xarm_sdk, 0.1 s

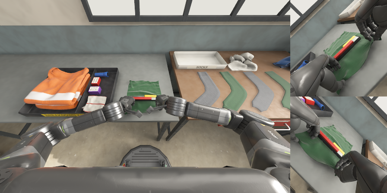R 377 -85 31, 0 1 -100, 98 21 0, 0, tips 17 44 122, 21 57 126, 4 52 124, -12 48 122, -28 50 109. L 383 89 17, 9 -2 -100, -98 20 -9, 39, tips 15 -20 124, 21 -74 125, 4 -74 125, -13 -75 122, -28 -77 110. Base. Head 0 52. Camera 89 0 562, 58 0 -82, 0 -100 0
right.set_servo_cartesian([377.3, -84.9, 31.0, 180.0, -0.3, 102.0])
right.set_gripper_position(0)
right.move_thumb(17.0, 44.0, 122.2)
right.move_index(21.2, 57.5, 125.9)
right.move_middle(4.0, 51.8, 124.3)
right.move_ring(-12.4, 47.8, 121.9)
right.move_little(-27.8, 50.1, 108.9)
left.set_servo_cartesian([382.9, 89.0, 17.2, -175.0, -0.2, -101.8])
left.set_gripper_position(346)
left.move_thumb(15.3, -20.2, 124.5)
left.move_index(20.9, -74.2, 125.0)
left.move_middle(3.7, -74.4, 125.0)
left.move_ring(-12.5, -74.9, 121.7)
left.move_little(-27.5, -77.0, 109.6)
base.move(0.0, 0.0, 0.0)
head.move(0.1, 52.0)

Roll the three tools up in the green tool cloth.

right.set_servo_cartesian([377.4, -84.8, 31.0, 180.0, -0.3, 102.0])
right.move_thumb(21.9, 80.6, 98.1)
right.move_index(19.0, 29.8, 112.3)
right.move_middle(4.7, 41.8, 118.8)
right.move_ring(-12.4, 48.3, 122.0)
right.move_little(-27.6, 50.7, 108.9)
left.set_servo_cartesian([382.5, 89.8, 13.1, -174.9, 0.0, -101.7])
left.set_gripper_position(266)
left.move_thumb(15.3, -25.2, 124.5)
left.move_index(20.9, -70.2, 125.0)
left.move_middle(3.7, -69.4, 125.0)
left.move_ring(-12.5, -69.9, 121.7)
left.move_little(-27.5, -68.0, 109.5)
base.move(-0.1, 0.0, 0.0)
